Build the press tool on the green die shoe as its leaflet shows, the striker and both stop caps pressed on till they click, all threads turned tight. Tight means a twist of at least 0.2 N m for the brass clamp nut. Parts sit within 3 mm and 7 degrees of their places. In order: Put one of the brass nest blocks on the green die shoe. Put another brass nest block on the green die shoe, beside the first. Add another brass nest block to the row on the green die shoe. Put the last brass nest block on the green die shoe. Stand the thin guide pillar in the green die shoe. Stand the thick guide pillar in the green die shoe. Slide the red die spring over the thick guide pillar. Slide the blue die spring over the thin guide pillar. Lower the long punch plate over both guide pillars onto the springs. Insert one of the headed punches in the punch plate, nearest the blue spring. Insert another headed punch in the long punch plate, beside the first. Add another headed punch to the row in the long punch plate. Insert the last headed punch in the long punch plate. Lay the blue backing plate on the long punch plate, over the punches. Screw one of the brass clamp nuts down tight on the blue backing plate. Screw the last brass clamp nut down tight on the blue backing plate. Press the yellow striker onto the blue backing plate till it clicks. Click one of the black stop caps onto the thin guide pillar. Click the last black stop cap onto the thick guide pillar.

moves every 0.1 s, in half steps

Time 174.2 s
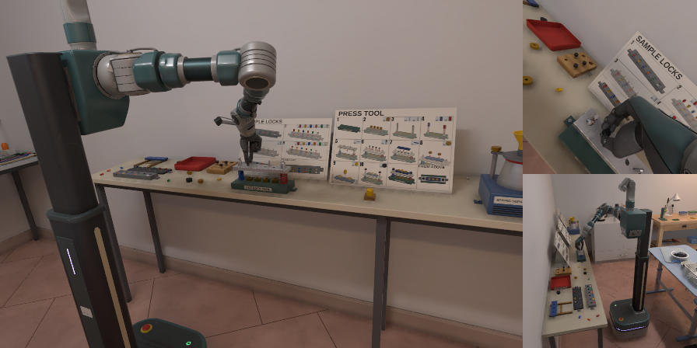C518 R482581559494600500518501598008t515533624i524554626m507557625r490543556l478541551e500494464

R497510500
R496510498
R496506498
R497504500
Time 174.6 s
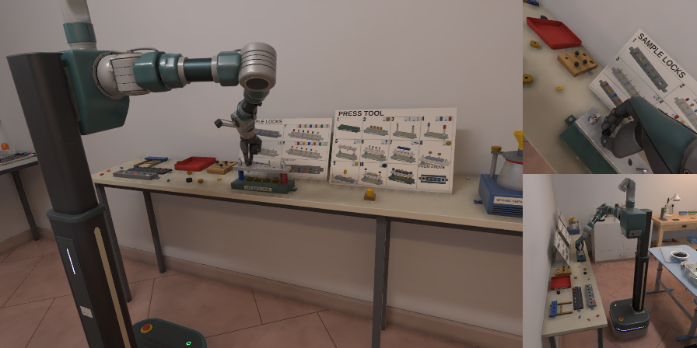C518 R482583559494600500518501598008t515533624i524554626m507557625r490543556l478541551e500495465

hold
hold
Rt503511497m499496499
Rt501505499i499496499m500498500
Rt500499500i500501500m500501500
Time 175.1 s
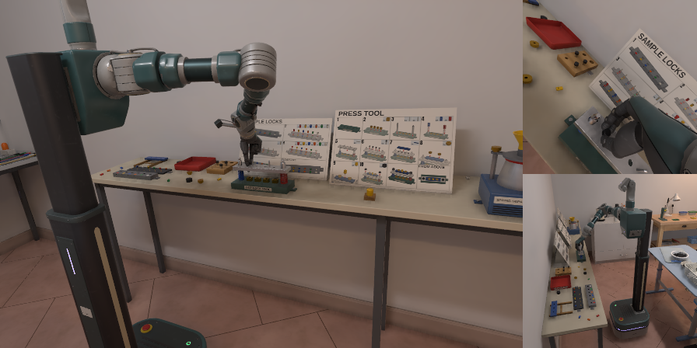C518 R482583559494600500518501598008t515532624i524554626m506556626r490543556l478541551e500495465

Ri500501500
Rt500499500i500502500m500503500
Rt500499500i500502500m500503500
Rt500497500i500504500m500505500
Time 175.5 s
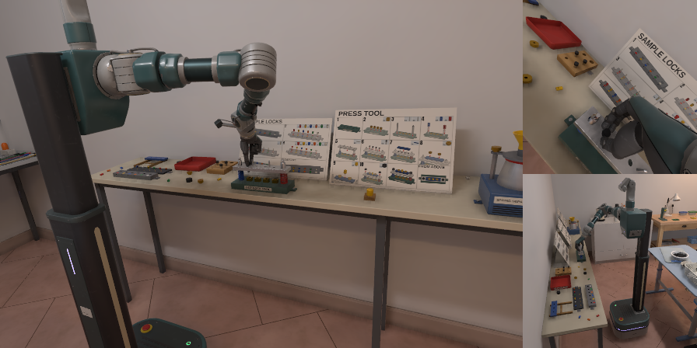C518 R482584559494600500518501598012t515530625i524557626m506558625r490543556l478541551e500495465

Rt500491500i500513500m500512500r500499502l500500503
Rt500489500i500515500m500517500r500498506l500499503
Rt501493500m500513500r500499504l501498506
Rt501498500m500508500l500499504
